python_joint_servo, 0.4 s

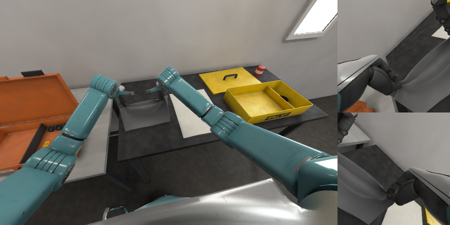R joints 51 5 -40 74 11 -78 37, 607 -74 165, 1 0 -100, 100 1 1, 2, tips 15 36 124, 22 50 126, 5 57 124. L joints 48 10 -36 79 13 -79 34, 605 125 165, 0 0 -100, -100 -1 0, 0, tips 16 -31 124, 21 -45 124, 4 -42 123. Torso joints 402. Base. Head -11 50. Camera 115 -15 633, 62 -13 -77, -20 -98 0
right.servo_j([0.890, 0.092, -0.706, 1.295, 0.191, -1.365, 0.643])
right.gripper.move(0.002)
right.move_thumb(0.015, 0.036, 0.124)
right.move_index(0.022, 0.050, 0.126)
right.move_middle(0.005, 0.057, 0.124)
left.servo_j([0.836, 0.182, -0.622, 1.385, 0.218, -1.387, 0.585])
left.gripper.move(0.000)
left.move_thumb(0.016, -0.031, 0.124)
left.move_index(0.021, -0.045, 0.124)
left.move_middle(0.004, -0.042, 0.123)
torso.move(0.402)
base.move(0.000, 0.000, 0.000)
head.move(-0.199, 0.880)

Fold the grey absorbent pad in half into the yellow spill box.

right.servo_j([0.984, 0.206, -0.686, 1.537, 0.374, -1.586, 0.577])
right.gripper.move(0.000)
right.move_thumb(0.020, 0.070, 0.107)
right.move_index(0.017, 0.024, 0.112)
right.move_middle(0.004, 0.050, 0.120)
left.servo_j([1.010, 0.210, -0.742, 1.539, 0.312, -1.672, 0.797])
left.move_thumb(0.020, -0.065, 0.109)
left.move_index(0.018, -0.024, 0.112)
left.move_middle(0.005, -0.036, 0.119)
